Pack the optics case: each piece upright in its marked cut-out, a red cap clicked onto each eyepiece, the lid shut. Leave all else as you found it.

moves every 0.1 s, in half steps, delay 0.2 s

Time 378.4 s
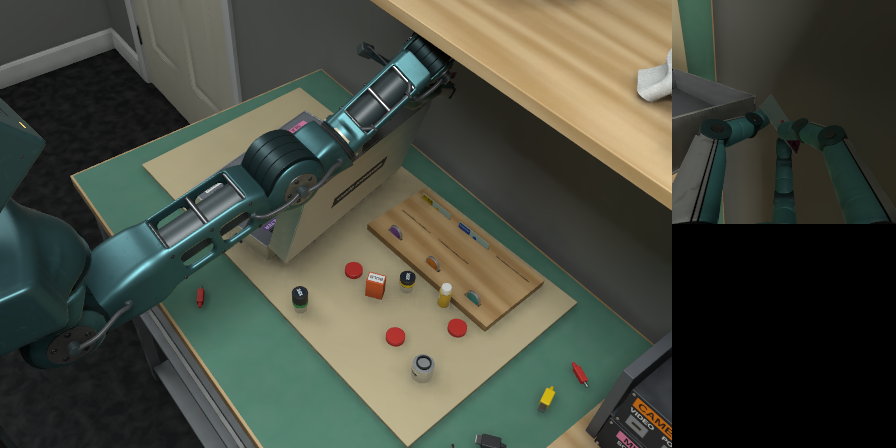C549 R541680506542553574583444492016t500475655i501501647m481511656e482662425

R433528560502546555500
R433536554500546554500
R434544547499546555500
R435556543499546555500
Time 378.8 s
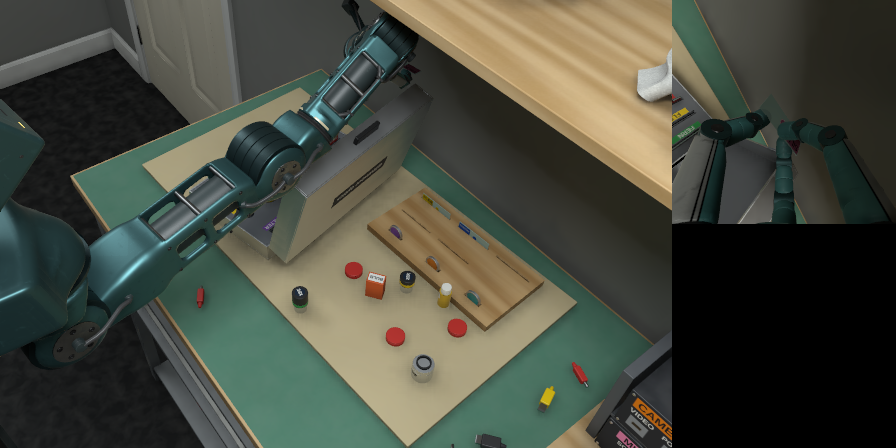C549 R527684519541567562590480462016t500475655i501501647m481511656e475665433

R437560539498548554500
R437566536498548554500
R438566532496548552500
R438570529496548552500
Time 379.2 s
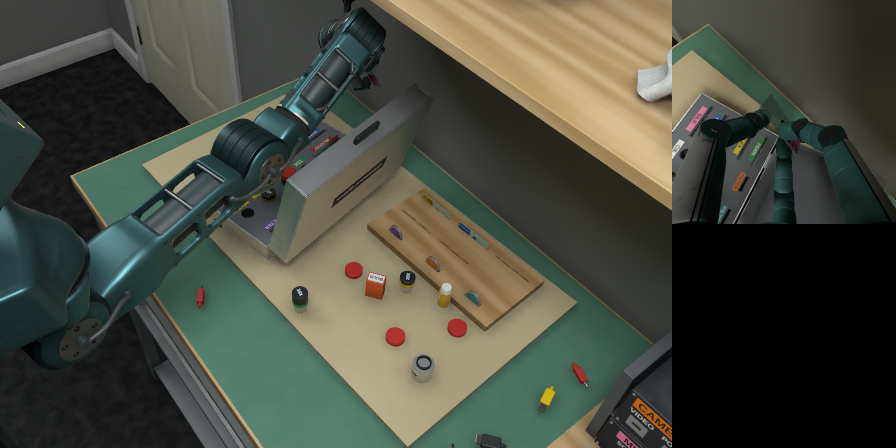C549 R513696528531582549574511434016t500475655i501501647m481511656e469673439

R438572529496548552500
R441576526496548552500
R441574523496548552500
R442576522496550550500
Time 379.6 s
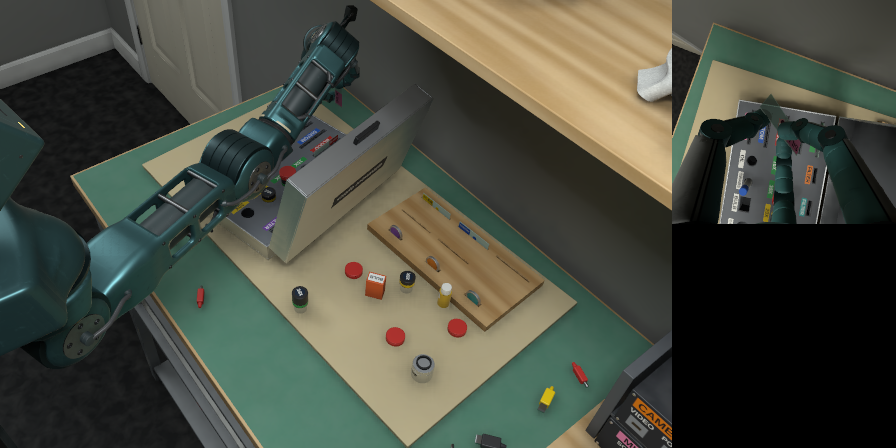C549 R500711534513591538539531413016t500475655i501501647m481511656e463681443

R446570520496546547500
R455564517497540542500
R469554512499530530500
R480544506499520518500
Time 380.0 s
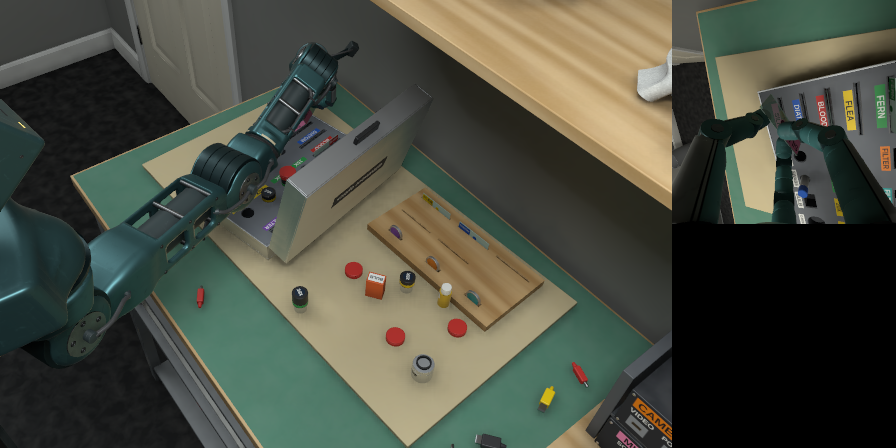C549 R488726538493594534497534406016t500475655i501501647m481511656e458689445

R492524503499510510500
hold
hold
hold
